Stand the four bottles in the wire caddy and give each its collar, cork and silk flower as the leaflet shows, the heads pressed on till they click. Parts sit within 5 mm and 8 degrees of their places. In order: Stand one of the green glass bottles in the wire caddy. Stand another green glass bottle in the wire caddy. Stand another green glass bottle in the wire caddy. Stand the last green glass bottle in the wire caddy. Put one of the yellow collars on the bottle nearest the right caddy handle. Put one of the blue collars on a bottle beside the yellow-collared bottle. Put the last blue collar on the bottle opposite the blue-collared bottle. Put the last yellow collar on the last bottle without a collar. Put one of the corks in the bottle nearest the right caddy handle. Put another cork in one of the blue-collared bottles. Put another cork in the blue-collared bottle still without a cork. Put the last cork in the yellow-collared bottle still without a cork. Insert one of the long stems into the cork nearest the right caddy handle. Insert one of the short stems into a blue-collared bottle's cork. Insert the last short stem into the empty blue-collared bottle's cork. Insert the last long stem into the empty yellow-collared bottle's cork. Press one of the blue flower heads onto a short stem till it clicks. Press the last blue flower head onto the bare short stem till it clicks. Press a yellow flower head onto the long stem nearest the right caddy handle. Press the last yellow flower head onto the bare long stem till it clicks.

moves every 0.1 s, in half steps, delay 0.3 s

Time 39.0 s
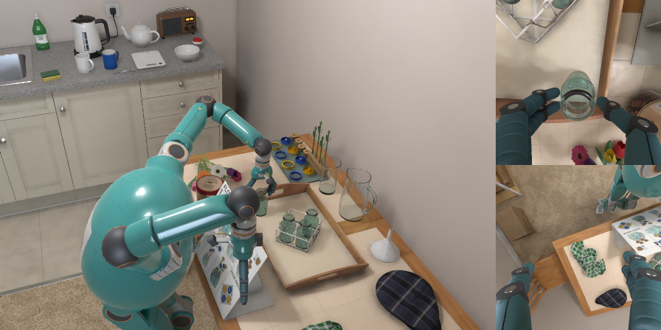C537 R501738459500600500495500600127t500425646i512574647m488574647e432708452 L522835654501600500406501466051t500535646i512466646m488466646e463755697

Lt500494500i500505500m500504500
Lt500494500i500505500m500504500
Lt500497499i500505500m500504500
Lt500497499i500502500m500501500
Lt500491497i500506498m500505499
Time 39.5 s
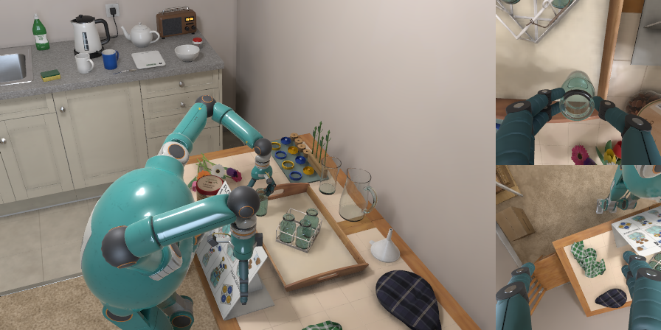C537 R501738459500600500495500600127t500425646i512574647m488574647e432708452 L521835654501600500406501466037t500527646i512473646m488472646e463755697

Lt500485495i500510497m500509498
L499496498t500484495i500511497m500511497
L499478498i500512497m500512497
L504454498m500513497
L515434490
L526420480e519482488
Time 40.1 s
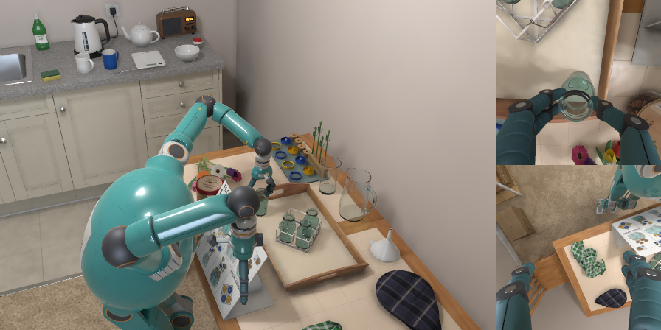C537 R501738459500600500495500600127t500425646i512574647m488574647e432708452 L521834654501600500406501466032t500523645i512475647m488474646e463755697

L540416472e537482480
L552422465502500499500
L565446455
L575466448
L577486444499500498500
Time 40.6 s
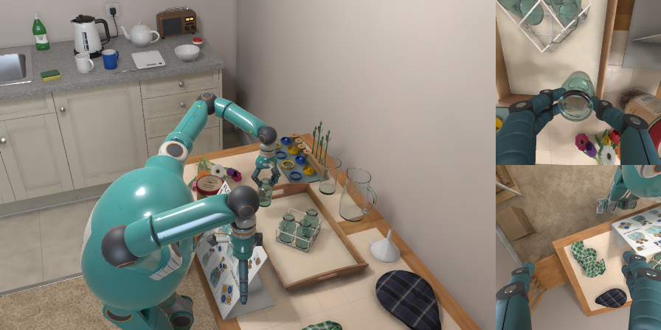C537 R501738459500600500495500600127t500425646i512574647m488574647e432708452 L527817651501600500406501466031t500523645i512475647m488474646e466751695

L578494446501500497500
L568500453
L557500461501500497500
L540500472
L525498483
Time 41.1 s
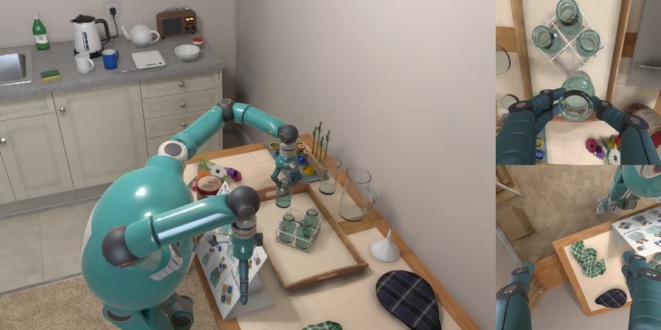C537 R501738459500600500495500600127t500425646i512574647m488574647e432708452 L546808637502600500406502467031t500523645i512475647m488474646e486753684

L512498492
hold
hold
hold
L498518501499500498500
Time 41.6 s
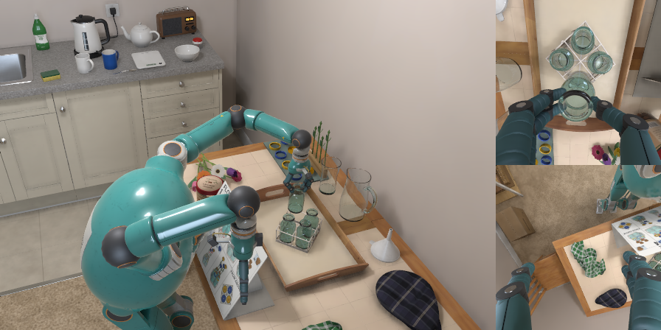C537 R501738459500600500495500600127t500425646i512574647m488574647e432708452 L556808630502600501406503467031t500523645i512475646m488474646e495754676

L496538500498500496500e492510511
L496542500e496510506
L498534501
L500532500
L500534500
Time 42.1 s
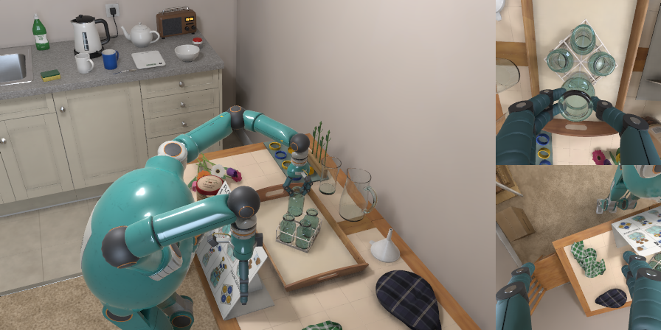C537 R501738459500600500495500600127t500425646i512574647m488574647e432708452 L555814630504600500406504467031t500523645i512475646m488474646e494756677

L500540500
L500548500
L500554500
L500552500
L500540500
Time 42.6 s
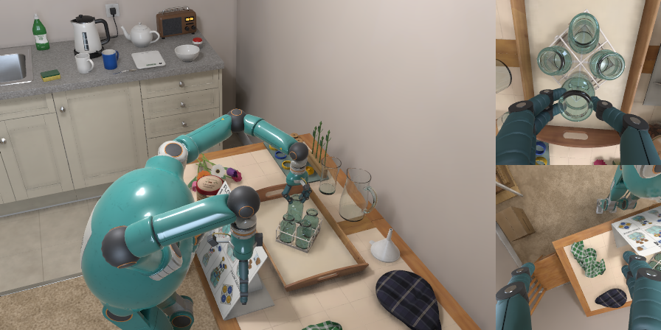C537 R501738459500600500495500600127t500425646i512574647m488574647e432708452 L556824630504600500406504467031t500523645i512475646m488474646e495760678

L500526500
L500512500
hold
hold
hold
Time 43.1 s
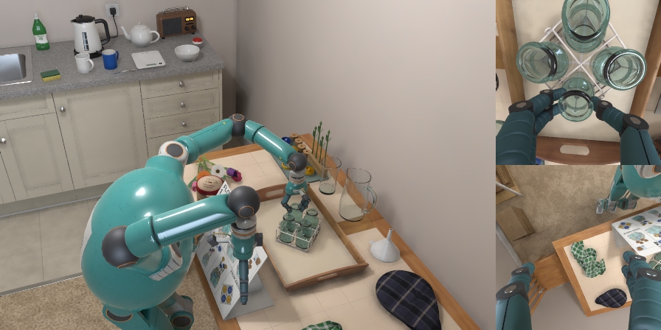C537 R501738459500600500495500600127t500425646i512574647m488574647e432708452 L556834630504600500406504466031t500523645i512475646m488474646e495765677

L500506500t500494498i500506498m500506498
L500508500t500499500i500500501m500500501
Lt500501500i500498500m500498500
L499508503t500502500i500497500m500497500
Lt500504500i500496500m500497500
L500496500t500509500i500492500m500493500
L500478500t500510500
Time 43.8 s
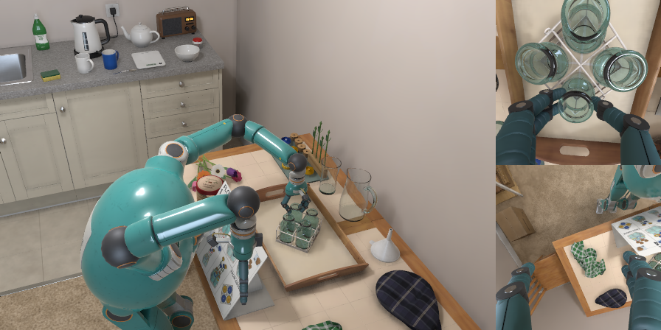C537 R501738459500600500495500600127t500425646i512574647m488574647e432708452 L556835630505600500406504466034t500524645i512474647m488473647e495766677

L500460500
L500450500
L499452498
L500462500
L500476500
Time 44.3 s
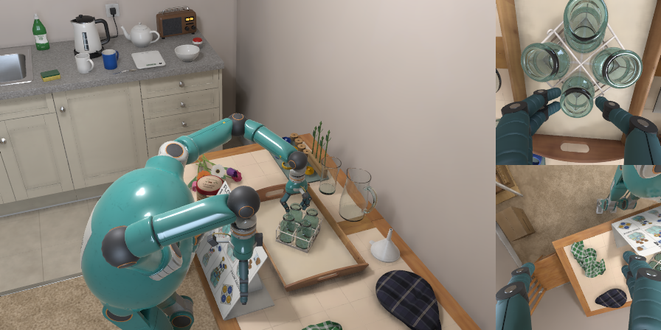C537 R501738459500600500495500600127t500425646i512574647m488574647e432708452 L556831630504600500406504466052t500535645i512466647m488466647e495764678

L500488500
hold
hold
hold
B500501499
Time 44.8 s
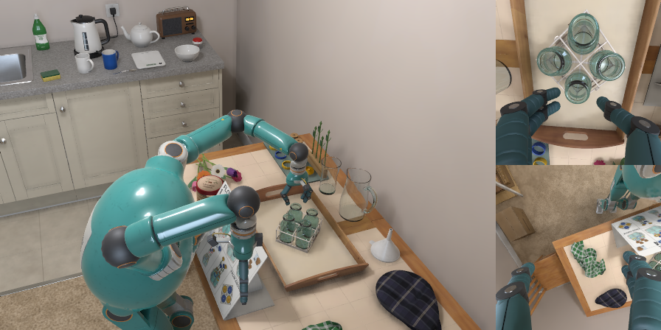C537 R501738459500600500495500600127t500425646i512574647m488574647e432708452 L556823630504600500406504467053t500536645i512466647m488465647e495760678

B498504496
B496508492
B495512488
B493516484
B491520480
B490524476
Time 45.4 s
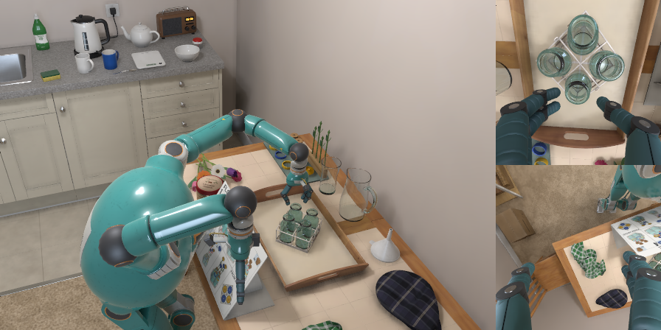C537 R498738460500600500496500600127t500425646i512574647m488574647e430708454 L556823630504600500405504468053t500536645i512466647m488465647e495760678

B489527472
B487530470
B486532467
B486534465
B485537463
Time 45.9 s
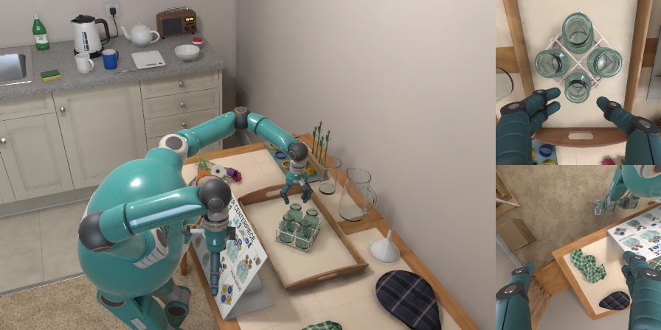C537 R483738466500600500505500600127t500425646i512574647m488574647e416708465 L555823630504600500403504476053t500536645i512466647m488465647e499760683

B484538463
B484538462
B484538461
B484538460
B484539461
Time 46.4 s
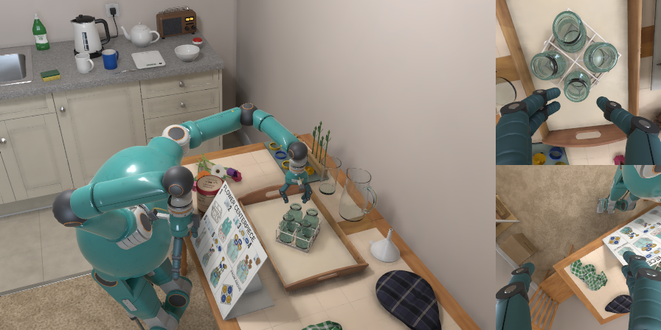C537 R461738478500600500518500598127t500425646i512574647m488574647e394708485 L555823631504600499401504490053t500536645i512466647m488465647e506760691

B485537463
B486536464
B486534466
B487531468
B488528471
